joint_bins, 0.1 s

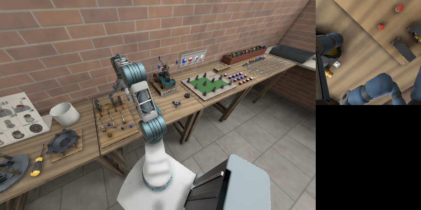R joints 45 -23 28 80 0 72 5, 579 -286 998, 0 0 -100, 89 -46 0, 118, tips 0 -69 157, 126 0 136, 0 68 158, 24 0 98. Torso joints 585. Base. Head -54 46. Camera -13 98 1558, 40 -56 -72, -81 -59 0

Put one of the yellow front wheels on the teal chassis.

118 135 144 103 129 138 130 188 128 128 128 128 128 128 128 128 128 128 128 128 128 128 128 128 128 128
